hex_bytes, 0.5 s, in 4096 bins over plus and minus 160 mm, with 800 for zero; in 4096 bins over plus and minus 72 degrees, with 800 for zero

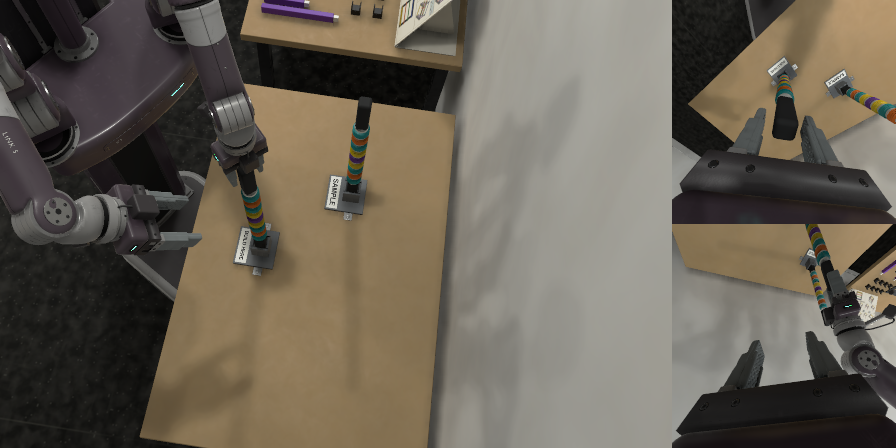R -207 902 370, 65 71 28, -39 0 92, 60. L -142 1102 563, 0 100 0, 83 0 56, 50. Base. Camera 1568, 4 93 38, 100 -4 0

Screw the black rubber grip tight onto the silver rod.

7FF7FC8038008008005DE7F98038097FE8027F7DF3800800800
